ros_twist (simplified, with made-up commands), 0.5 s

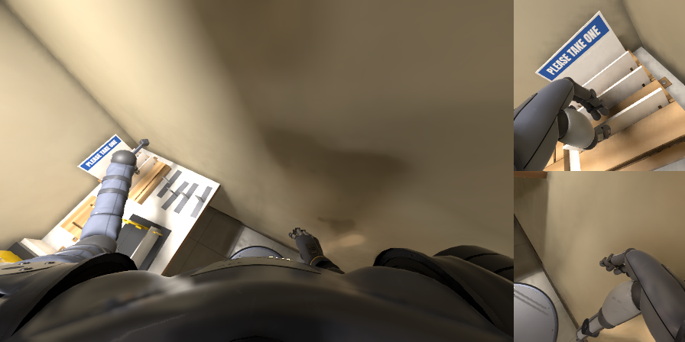R 174 -142 899, -6 11 -99, 100 8 -5, 96, tips 15 -12 123, 21 106 124, 4 106 125, -13 107 122, -28 104 102. L 521 558 898, 3 7 -100, -44 -89 -8, 13, tips 15 -33 124, 24 -61 126, 7 -61 126, -10 -40 66, -22 -39 60. Base. Camera 118 -1 1584, 50 -1 -87, -2 -100 0

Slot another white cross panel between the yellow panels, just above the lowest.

right_twist: {linear: {x: 0.000, y: 0.000, z: 0.000}, angular: {x: 0.00, y: 0.00, z: 0.00}}
right_gripper: {position: 0.096}
right_thumb: {thumb_x: 0.000, thumb_y: 0.000, thumb_z: 0.000}
right_index: {index_x: 0.000, index_y: 0.000, index_z: 0.000}
right_middle: {middle_x: 0.000, middle_y: 0.000, middle_z: 0.000}
right_ring: {ring_x: 0.000, ring_y: 0.000, ring_z: 0.000}
right_little: {little_x: 0.000, little_y: 0.000, little_z: 0.000}
left_twist: {linear: {x: 0.002, y: 0.000, z: -0.030}, angular: {x: 0.00, y: 0.00, z: -0.01}}
left_gripper: {position: 0.011}
left_thumb: {thumb_x: 0.000, thumb_y: 0.000, thumb_z: 0.000}
left_index: {index_x: 0.000, index_y: 0.002, index_z: 0.000}
left_middle: {middle_x: 0.000, middle_y: 0.000, middle_z: 0.000}
left_ring: {ring_x: 0.000, ring_y: 0.000, ring_z: 0.000}
left_little: {little_x: 0.000, little_y: 0.000, little_z: 0.000}
cmd_vel: {linear: {x: 0.000, y: 0.000}, angular: {z: 0.000}}
